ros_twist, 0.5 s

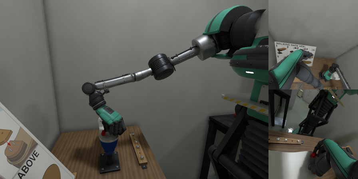R 479 -243 167, 0 -1 -100, -83 56 -1, 7, tips 17 31 106, 18 63 108, 6 43 72, -10 40 65, -21 39 58. L 498 31 646, -4 -73 -68, -93 -22 29, 96, tips 15 12 123, 21 -106 124, 4 -106 125, -13 -107 122, -28 -104 102. Base. Camera 514 262 494, -23 -94 -24, -97 23 2

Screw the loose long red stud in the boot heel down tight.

right_twist: {linear: {x: 0.000, y: -0.003, z: 0.000}, angular: {x: 0.00, y: 0.00, z: -1.26}}
right_gripper: {position: 0.010}
right_thumb: {thumb_x: 0.000, thumb_y: 0.005, thumb_z: -0.003}
right_index: {index_x: 0.000, index_y: -0.003, index_z: 0.000}
right_middle: {middle_x: 0.000, middle_y: 0.002, middle_z: 0.005}
right_ring: {ring_x: 0.000, ring_y: 0.000, ring_z: 0.000}
right_little: {little_x: 0.000, little_y: 0.000, little_z: 0.000}
left_twist: {linear: {x: 0.000, y: 0.000, z: 0.000}, angular: {x: 0.00, y: 0.00, z: 0.00}}
left_gripper: {position: 0.096}
left_thumb: {thumb_x: 0.000, thumb_y: 0.000, thumb_z: 0.000}
left_index: {index_x: 0.000, index_y: 0.000, index_z: 0.000}
left_middle: {middle_x: 0.000, middle_y: 0.000, middle_z: 0.000}
left_ring: {ring_x: 0.000, ring_y: 0.000, ring_z: 0.000}
left_little: {little_x: 0.000, little_y: 0.000, little_z: 0.000}
cmd_vel: {linear: {x: 0.000, y: 0.000}, angular: {z: 0.000}}
